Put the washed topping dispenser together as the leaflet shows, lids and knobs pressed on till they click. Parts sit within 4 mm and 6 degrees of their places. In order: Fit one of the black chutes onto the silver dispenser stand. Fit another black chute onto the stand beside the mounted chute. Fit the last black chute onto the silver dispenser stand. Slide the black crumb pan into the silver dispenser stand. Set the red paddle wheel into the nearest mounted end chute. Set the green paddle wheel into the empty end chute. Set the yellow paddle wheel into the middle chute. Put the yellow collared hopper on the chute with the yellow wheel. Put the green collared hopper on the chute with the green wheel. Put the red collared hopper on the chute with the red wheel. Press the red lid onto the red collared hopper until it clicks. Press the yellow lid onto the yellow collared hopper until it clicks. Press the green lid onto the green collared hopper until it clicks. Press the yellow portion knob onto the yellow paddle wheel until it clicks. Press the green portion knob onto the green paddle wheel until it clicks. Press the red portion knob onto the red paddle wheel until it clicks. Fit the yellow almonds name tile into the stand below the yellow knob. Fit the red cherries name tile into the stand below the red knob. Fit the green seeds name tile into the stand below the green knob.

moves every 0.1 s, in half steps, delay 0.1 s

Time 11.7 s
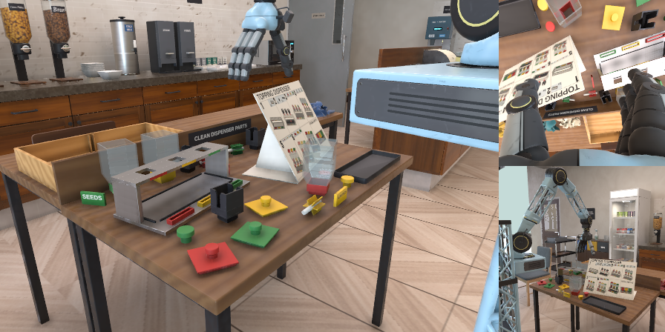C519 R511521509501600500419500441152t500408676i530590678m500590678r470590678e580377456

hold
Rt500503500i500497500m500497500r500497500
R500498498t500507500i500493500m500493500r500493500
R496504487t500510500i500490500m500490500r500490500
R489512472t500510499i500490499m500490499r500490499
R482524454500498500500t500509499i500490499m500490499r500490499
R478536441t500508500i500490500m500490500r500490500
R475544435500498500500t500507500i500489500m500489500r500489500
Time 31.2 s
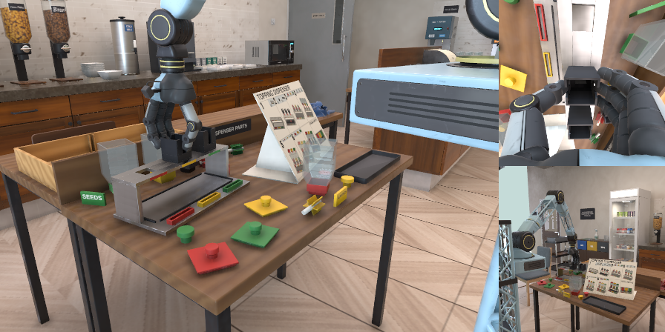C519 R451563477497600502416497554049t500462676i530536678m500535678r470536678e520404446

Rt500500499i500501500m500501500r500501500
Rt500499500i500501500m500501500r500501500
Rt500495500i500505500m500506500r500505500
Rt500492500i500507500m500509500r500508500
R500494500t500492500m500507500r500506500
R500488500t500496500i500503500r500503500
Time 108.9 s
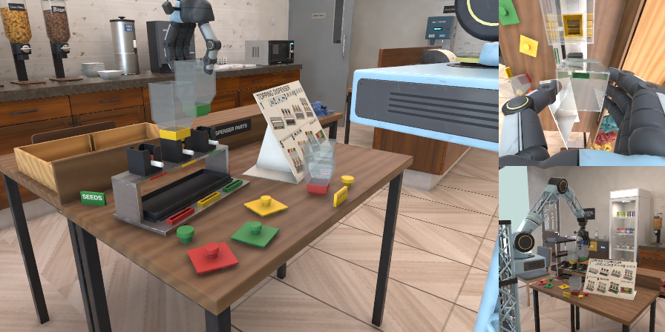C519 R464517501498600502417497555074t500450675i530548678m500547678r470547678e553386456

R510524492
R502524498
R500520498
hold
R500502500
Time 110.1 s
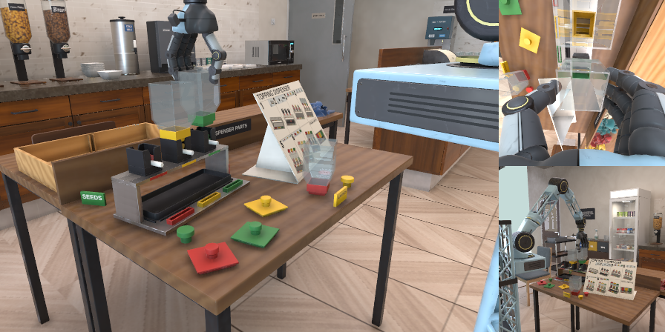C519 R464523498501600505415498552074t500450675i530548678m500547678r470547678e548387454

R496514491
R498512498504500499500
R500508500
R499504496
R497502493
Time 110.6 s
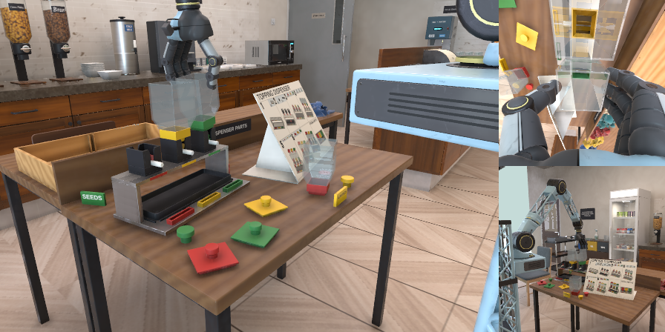C519 R464526497505599511415498552074t500450675i530548678m500547678r470547678e545388452

R497502495
R500502500498500502500
R503502505495500503500
R508504512491500504500
R510506514489500506500
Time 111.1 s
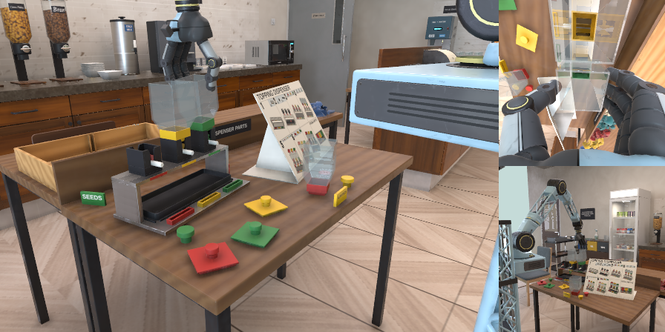C519 R464527497503600509415498552074t500450675i530548678m500547678r470547678e546389454

R509506516488500508500
R510504514491500506500
R506506509493500505500
R503506507
hold
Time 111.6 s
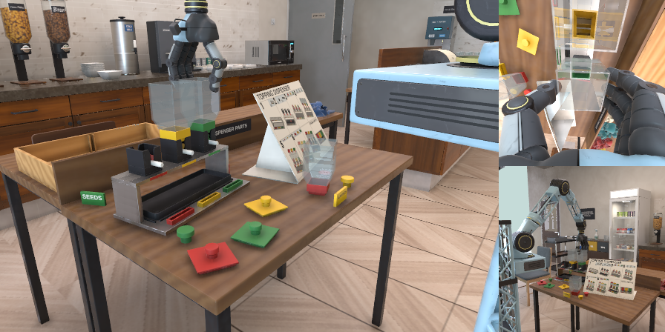C519 R465528499499600501415498552074t500450675i530548678m500547678r470547678e550390460

hold
R502504500
hold
Rt500520497i500489499m500489499r500489499
Rt500507500i500496500m500496500r500496500
Rt500499500i500501500m500501500r500501500
R502502500
Ri500501500m500501500r500501500
Rt500499500
Rt500497500i500503500m500503500r500503500
Rt500493500i500507500m500507500r500507500
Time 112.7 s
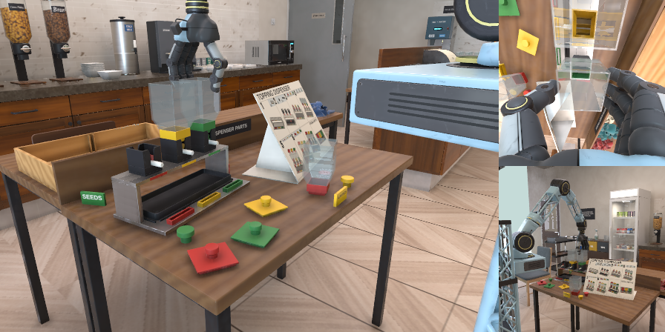C519 R465528500498600501415498552078t500448675i530550678m500550678r470549678e550390460

hold
R500496500t500496500i500504500m500504500r500504500
R500488500i500501500m500501500
R500474500
R500458500
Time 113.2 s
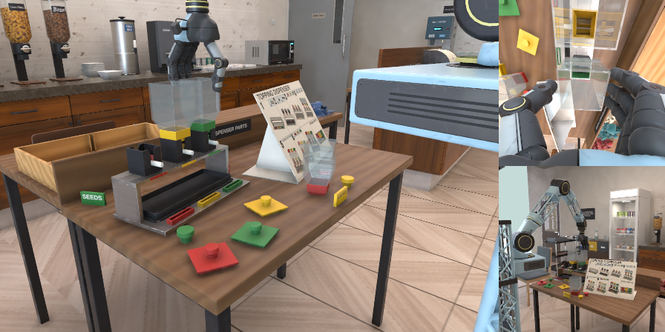C519 R466527500498600501415498552090t500442676i530556678m500556678r470555678e551389459

R506448499500502500500t500497500i500502500m500503500r500503500
R518446501500508500500i500503500
R542452502498520498500
R577460502497534493500
R604476500497546493500
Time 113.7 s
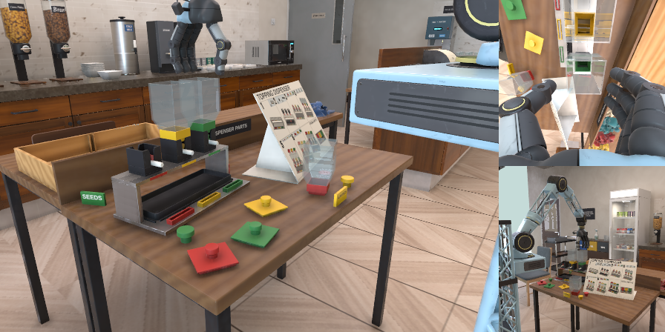C519 R469516500499600501418498557095t500440676i530558678m500558678r470558678e556383454

R618496497499550494500
R619520491499550492500
R619538485499550492500
R615552482499550492500
R613560480499550492500
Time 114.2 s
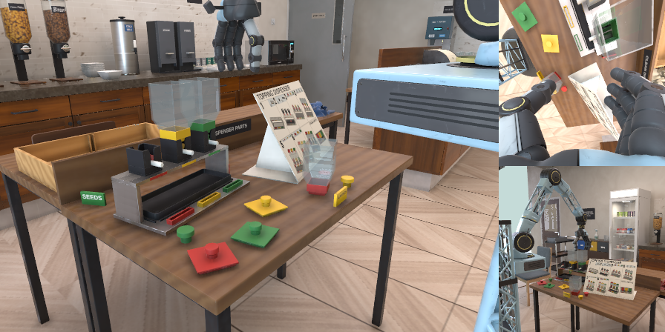C519 R501518498505600499453503588095t500440676i530558678m500558678r470558678e568374443

R608568475500550490500
R602572474502550490500
R601574471504550491500
R599576471504550491500
R597580471504550491500
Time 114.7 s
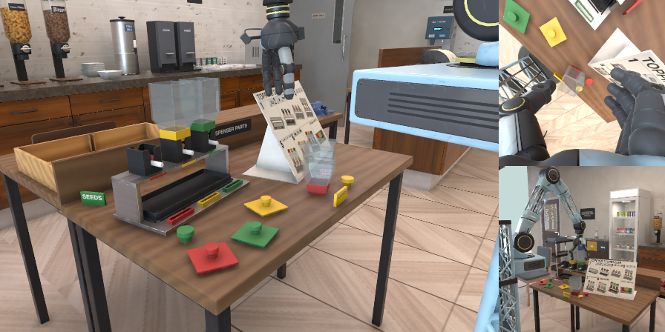C519 R528536491511599497497503600095t500440676i530559678m500558678r470558678e567374444

R592584472506550491500e472522530
R580578476506542491500
R556564482503530492500
R530548489503518496500
R513534494
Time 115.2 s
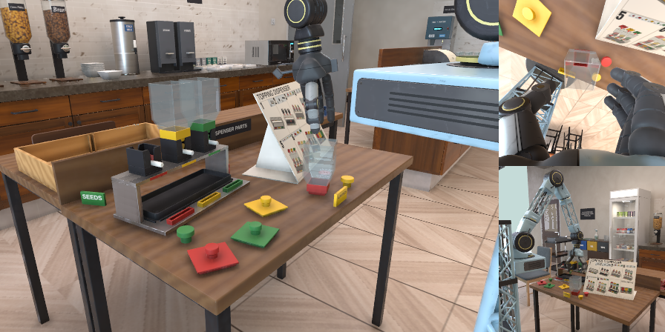C519 R547555485516599495532499595095t500440676i530559678m500558678r470558678e560380451

R504520499
R500508500
hold
hold
hold
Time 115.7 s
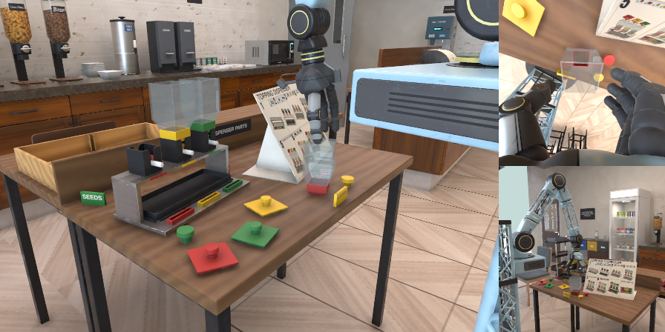C519 R548558485516599496534498594095t500440676i530559678m500558678r470558678e558382453

hold
R500510500
R500520498
R500534498498500498500
R500542498t500503500i500498500m500498500r500498500
R500540500t500507500i500495500m500495500r500495500
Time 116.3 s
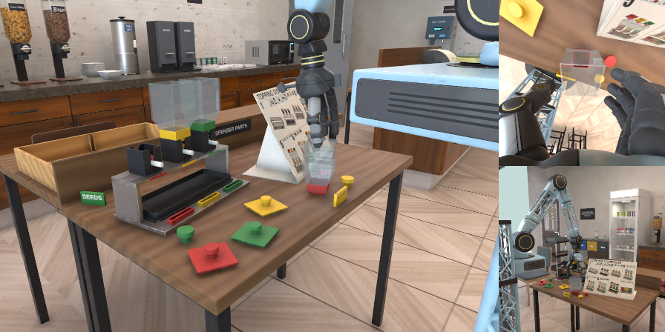C519 R548563484517598495534499594095t500440676i530558678m500558678r470558678e554386457

R500532500t500510500i500491500m500491500r500491500
R500522500t500511500i500489500m500489500r500489500
R500514500t500509500i500489500m500489500r500490500
Rt500507500i500496500m500497500r500496500
Rt500519497i500492499m500492499r500492499
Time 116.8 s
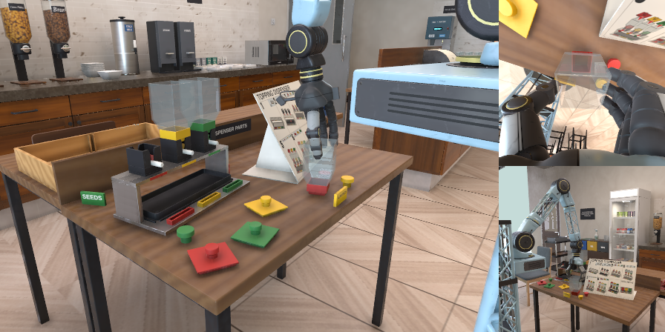C519 R548569485518598495534498594076t500449676i530548678m500548678r470548678e550390460

Rt500532493i500487498m500486498r500486498
Rt500533493i500485498m500484498r500484498
R500502500t500534493i500482498m500482498r500482498
Rt500531493i500483498
R500500500t500529494i500484498m500483498r500483498
R500494500m500484498r500484498
R498484498t500528495
R485470493500494502500i500485498m500485498
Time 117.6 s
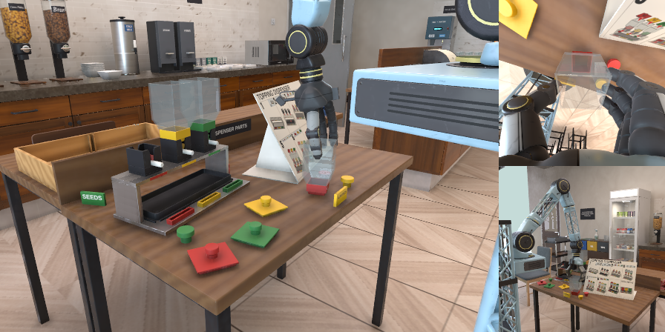C519 R548569485518598495534498594074t500451675i530548678m500548678r470548678e551389459

R464458485500486502500
R434446474500474502500t500527495r500485498
R407440461499466504500
R393438450499462504500e505466438
R394440446499460504500e506472442
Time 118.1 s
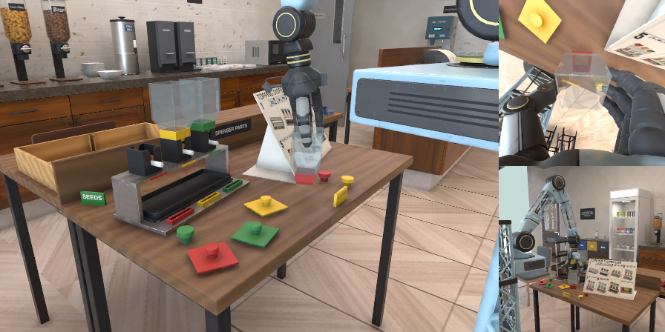C519 R533557478516599498515499599074t500451675i530548678m500548678r470548678e553381446

R397440443500460502500e504476444
R398442437500462502500e503480448
R398442433500462502500
R398444433500462502500
R399444431500464502500
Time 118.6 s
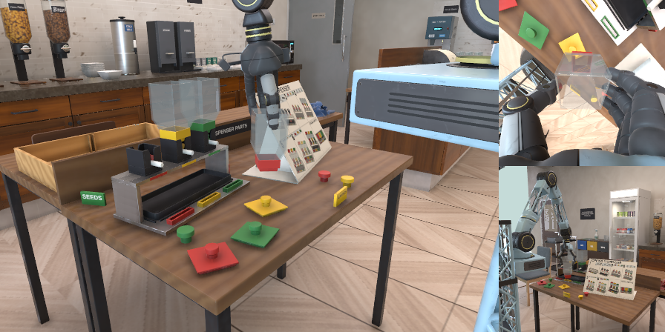C519 R507542463514599504480499598074t500451675i530548678m500548678r470548678e553375432

R399444431500464502500
R398446435500462500500
R397446441500462500500
R392448448500462500500
R387450459500462500500
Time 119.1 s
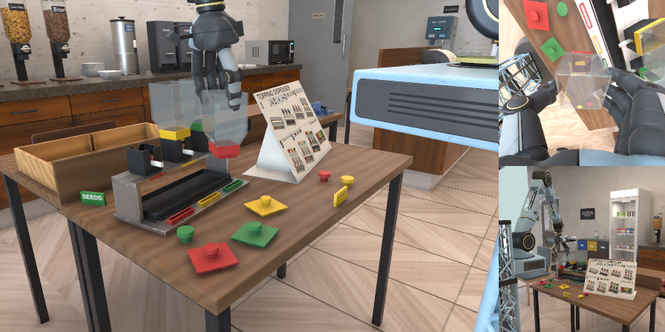C519 R480528447512599509449498586074t500451675i530548678m500548678r470548678e549375425

R384454477502462500500
R382458499502462500500
R383466519502462498500
R386474536502464498500e443544536
R400490545502470500500
